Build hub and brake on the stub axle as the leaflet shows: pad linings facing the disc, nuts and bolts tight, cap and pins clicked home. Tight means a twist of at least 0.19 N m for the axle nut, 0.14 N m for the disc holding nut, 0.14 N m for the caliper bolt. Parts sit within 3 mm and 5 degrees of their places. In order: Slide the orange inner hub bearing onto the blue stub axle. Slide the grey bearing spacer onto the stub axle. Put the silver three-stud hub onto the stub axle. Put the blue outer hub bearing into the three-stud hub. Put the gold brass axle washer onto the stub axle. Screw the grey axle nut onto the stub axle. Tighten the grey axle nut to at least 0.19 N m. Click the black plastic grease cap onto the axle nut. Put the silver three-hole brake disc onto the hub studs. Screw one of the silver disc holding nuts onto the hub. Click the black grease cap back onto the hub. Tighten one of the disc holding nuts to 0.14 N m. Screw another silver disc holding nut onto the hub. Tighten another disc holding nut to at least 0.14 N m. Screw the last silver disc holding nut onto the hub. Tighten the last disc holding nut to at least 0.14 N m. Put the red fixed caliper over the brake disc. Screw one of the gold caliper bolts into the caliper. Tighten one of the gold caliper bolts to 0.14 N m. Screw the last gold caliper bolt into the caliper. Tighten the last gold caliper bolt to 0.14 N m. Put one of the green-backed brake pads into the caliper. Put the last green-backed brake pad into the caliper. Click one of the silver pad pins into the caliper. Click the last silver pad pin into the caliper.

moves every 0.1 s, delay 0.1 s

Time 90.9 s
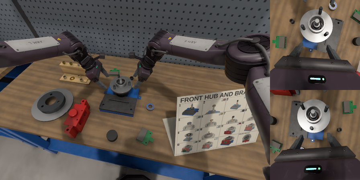C551 R501631372458591501500500600083e569543307 L459631373544590501499501400084e408539299 E500550

R524502478501497489500 L488458477502496506500
R529521467501496483500 L487454465504495510500
R532530461501496480500 L487452459505494511500
R532531462501496480500 L487452459505493511500
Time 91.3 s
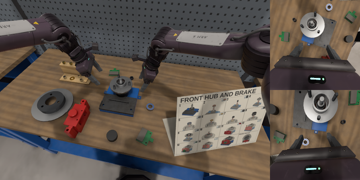C551 R512634362476597500496499600074e573539305 L453612361534594508505507400084e396526285 E500550

R527530468500496483500 L487453460505493511500
R520527477500497488500 L487452461505493511500
R512523486500498493500 L487453461505493511500
R506518493500499497500 L488454461505493511500e494481472
